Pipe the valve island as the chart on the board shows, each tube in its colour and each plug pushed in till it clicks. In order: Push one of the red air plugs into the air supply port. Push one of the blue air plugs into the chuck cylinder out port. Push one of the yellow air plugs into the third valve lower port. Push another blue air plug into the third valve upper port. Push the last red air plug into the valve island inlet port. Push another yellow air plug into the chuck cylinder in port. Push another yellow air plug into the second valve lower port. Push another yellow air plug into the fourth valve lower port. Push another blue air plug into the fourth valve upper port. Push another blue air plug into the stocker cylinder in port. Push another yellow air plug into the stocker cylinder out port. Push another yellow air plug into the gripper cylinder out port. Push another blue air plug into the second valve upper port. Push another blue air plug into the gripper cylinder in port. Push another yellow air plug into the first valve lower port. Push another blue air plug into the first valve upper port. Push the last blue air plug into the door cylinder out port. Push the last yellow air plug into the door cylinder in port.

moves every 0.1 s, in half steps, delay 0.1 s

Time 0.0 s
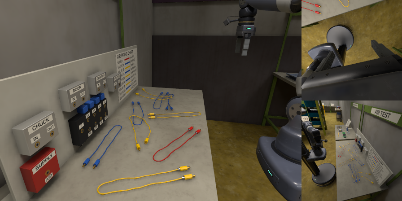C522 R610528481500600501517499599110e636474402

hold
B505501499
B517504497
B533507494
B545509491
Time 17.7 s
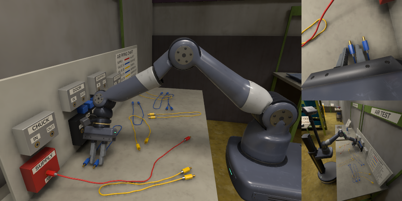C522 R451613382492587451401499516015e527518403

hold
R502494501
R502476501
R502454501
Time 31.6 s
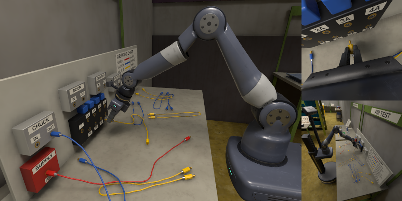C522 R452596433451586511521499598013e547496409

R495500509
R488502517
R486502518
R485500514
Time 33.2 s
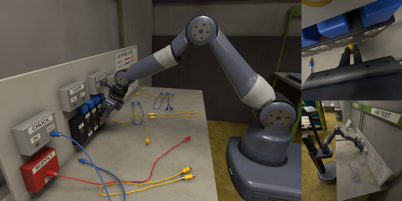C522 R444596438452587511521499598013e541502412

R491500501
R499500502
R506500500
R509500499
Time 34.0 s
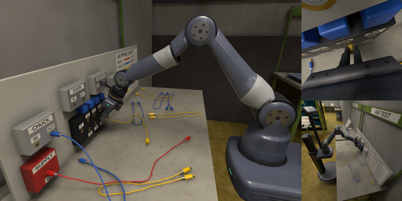C522 R444596438451586511521500598021e542502412

hold
R503494499
R510472495
R518452483
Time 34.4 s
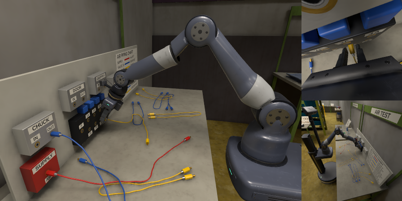C522 R444594438451587511521500598026e543501412

R516452444500506500500
R509470404500510500483
R503486377500512500500
R502502372501514498500
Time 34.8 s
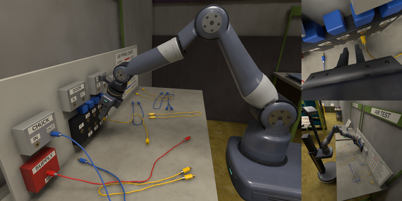C522 R446587419452586514527500596012e547495402

R502518374501514498500
R501532376500512500500
R495544387500512500500
R490552402498510499500
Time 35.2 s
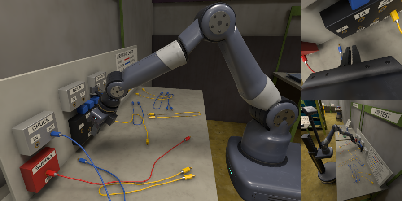C522 R446594393454587519536499593007e544498389

R481552437498508499500
R477542473
R485524495
hold
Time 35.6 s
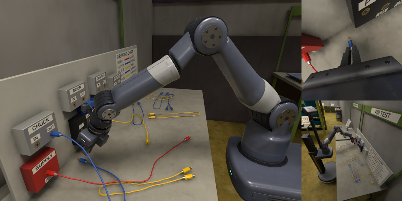C522 R441603384455587520539499592007e537505383

hold
hold
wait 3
R501496503
hold
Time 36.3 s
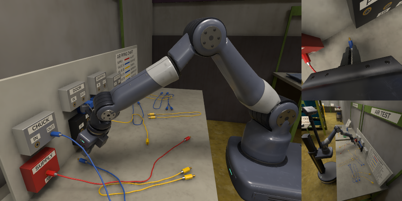C522 R441603384455587520539499592007e537505384

hold
hold
R485498506501500503523
R470502509501498503500
R477524507
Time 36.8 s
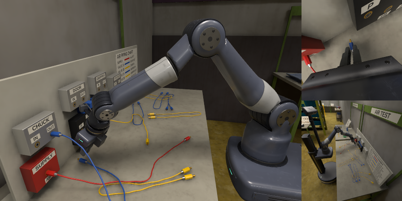C522 R437603385454586520539499592023e535507384

R494544504
R502544501
R504538501
R502520501
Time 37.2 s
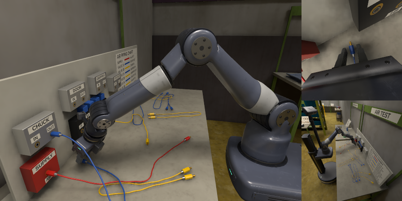C522 R437612386454586520538499592030e532512384

hold
R501502503
R502500501
R502498501
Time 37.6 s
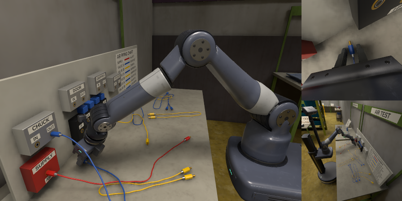C522 R437612386454586520538499592030e531512384

hold
hold
R502498501500500500470
hold
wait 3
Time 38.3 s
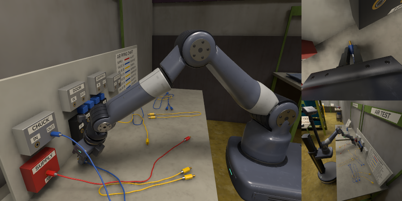C522 R437613385454586520538499592013e531513383

hold
R504492501
R506478500
R513462498
R530456493
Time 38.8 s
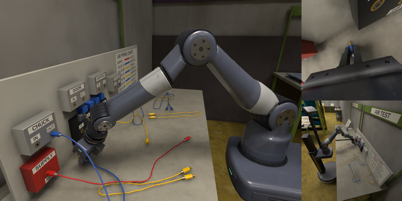C522 R438609385454586520538499592013e533510384

R542456489
R539466490
R528478492
R516490497
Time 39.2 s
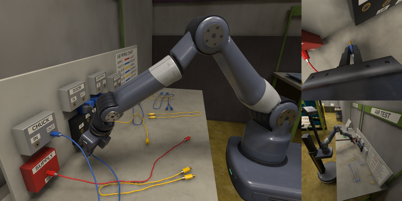C522 R445602383454586520538499592013e540502383

hold
R502498501
hold
hold
R506484525500498500500
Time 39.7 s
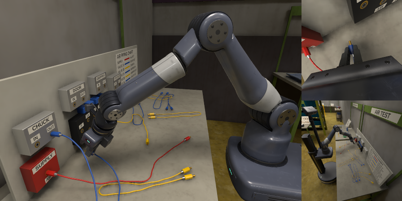C522 R446601383454586520538499592013e540502383

R510468552500494500500
R516452579497492501500
R519444595500490500500
R522438606500488500500
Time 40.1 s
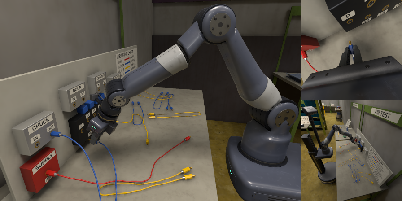C522 R449591401452586517532499595013e546495391

R522438606500488500500
R520438606500490500500
R518442605500490500500
R514468599500490500500
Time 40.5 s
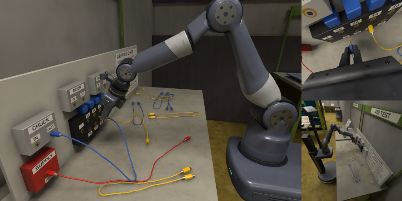C522 R453580420451586513525500597013e555490402

R507496587502490501500
R498526556
R494540525500498500500
R496530507
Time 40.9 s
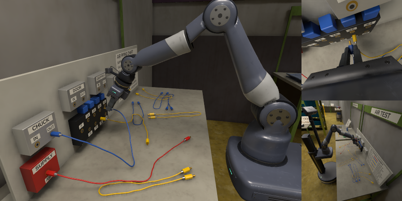C522 R452583433451587511520499598013e552492408

hold
hold
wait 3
R501498498
hold
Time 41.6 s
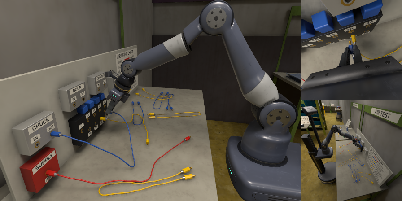C522 R452585433451586511520499598013e552493408

hold
hold
R495500509
R490500518
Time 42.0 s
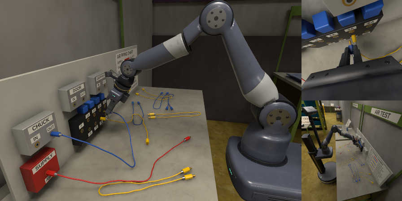C522 R451585434451586511520499598013e551493409

R487502519
R487500515
R487498508
R487498506
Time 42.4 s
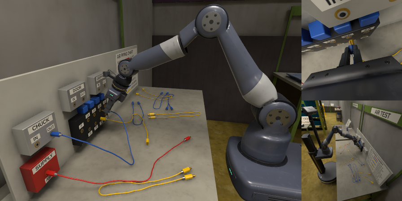C522 R448585437451587511520499598013e549495410

R488498504
R489498503
R493498502
hold
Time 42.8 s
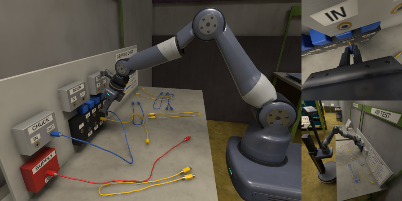C522 R446585438451587511520499598013e547497411

hold
hold
R493500502
R486500504
R482500504
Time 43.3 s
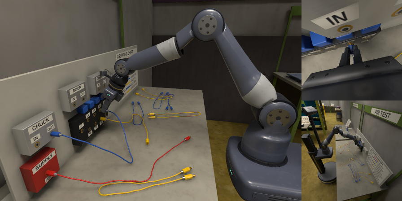C522 R445585438451587511520499598013e546498411

R482500504
hold
hold
R500500500
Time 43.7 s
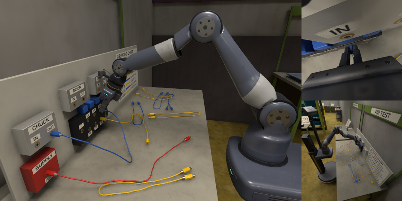C522 R444585438452587510520499598013e545499411

R507500498
R509500499
hold
hold
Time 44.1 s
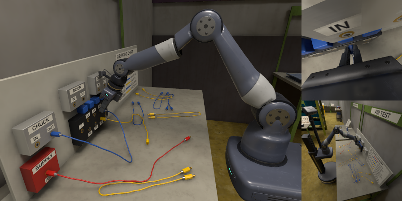C522 R444585438450586511520499598013e546498411

R506500500501500498514
R503500499
R500498500
R502494501500500500505
R513476500499502497500
